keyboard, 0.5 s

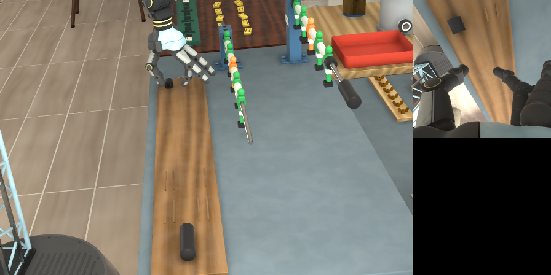R -171 805 1886, 7 100 -2, 95 -7 -32, 54, tips 0 -43 176, 30 125 157, 0 35 178, -30 124 157. Camera 873, -4 48 88, 100 8 0

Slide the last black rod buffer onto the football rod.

> a21 f1 w75 q17 j3 x6 thumb 0 5 0 index 0 1 0 ring 0 1 -1
